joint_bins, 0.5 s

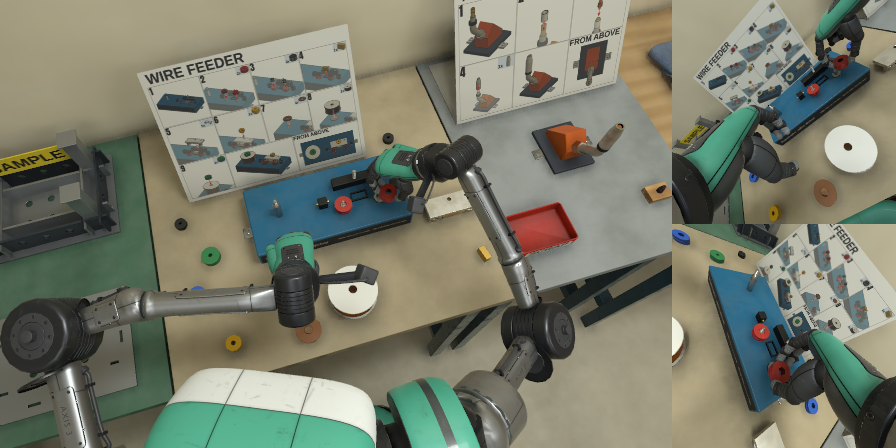R joints 48 54 -11 102 77 -87 -18, 544 -304 106, 0 2 -100, 76 65 1, 29, tips 15 24 124, 24 68 125, 5 69 125, -10 42 57, -22 41 51. L joints 116 11 -82 114 -110 98 -85, 406 -102 171, 0 -1 -100, -100 8 0, 43, tips 15 -18 124, 24 -76 126, 6 -76 126, -10 -40 66, -22 -39 60. Torso joints 173. Camera 112 -97 986, 41 -9 -91, -27 -96 -3

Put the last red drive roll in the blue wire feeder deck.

138 121 119 119 122 127 126 39 128 128 128 128 128 128 128 128 128 127 129 127 128 128 128 128 128 128 128 128 128 128 116 128 128 128 128 128 128 128 128 128 128 128 128 128 128 128 128
